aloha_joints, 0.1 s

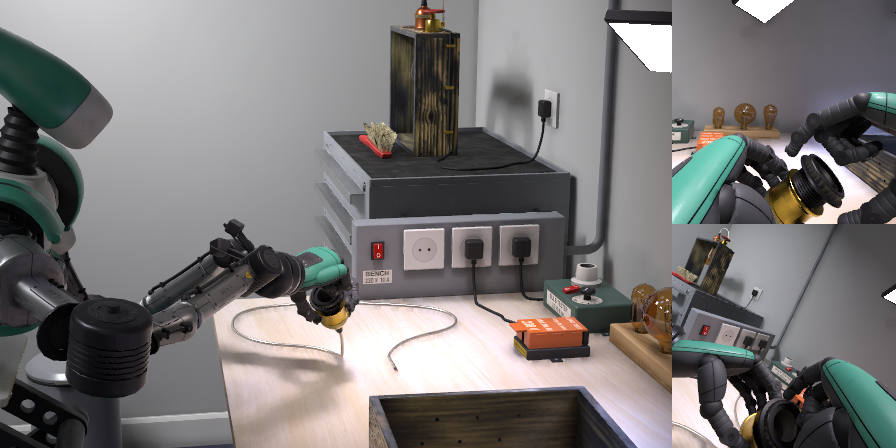R joints 84 60 -76 121 42 -24 52, 560 -36 921, 32 52 -79, 70 43 57, 43, tips 15 7 124, 15 87 125, 6 43 74, -10 40 66, -22 39 59. L joints 27 12 -19 118 32 -48 37, 573 -9 890, 27 -78 -57, -92 -4 -39, 40, tips 16 -19 124, 21 -73 126, 4 -76 125, -12 -68 122, -28 -70 109. Torso joints 153. Camera 309 -1719 1455, 15 96 -24, 99 -16 0
[0.469, 0.211, -0.338, 2.055, 0.556, -0.839, 0.645, 0.42, 0.016, -0.019, 0.124, 0.021, -0.073, 0.126, 0.004, -0.076, 0.125, -0.012, -0.068, 0.122, -0.028, -0.070, 0.109, 1.458, 1.052, -1.323, 2.115, 0.741, -0.414, 0.914, 0.45, 0.015, 0.007, 0.124, 0.015, 0.087, 0.125, 0.006, 0.043, 0.074, -0.010, 0.040, 0.066, -0.022, 0.039, 0.059, 0.153]

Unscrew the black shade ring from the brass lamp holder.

[0.468, 0.211, -0.338, 2.053, 0.556, -0.837, 0.644, 0.26, 0.017, -0.039, 0.120, 0.021, -0.060, 0.122, 0.004, -0.069, 0.124, -0.012, -0.068, 0.122, -0.028, -0.069, 0.109, 1.348, 0.998, -1.197, 2.175, 0.548, -0.679, 1.261, 0.45, 0.015, 0.006, 0.124, 0.015, 0.087, 0.125, 0.006, 0.043, 0.074, -0.010, 0.041, 0.065, -0.021, 0.039, 0.059, 0.154]
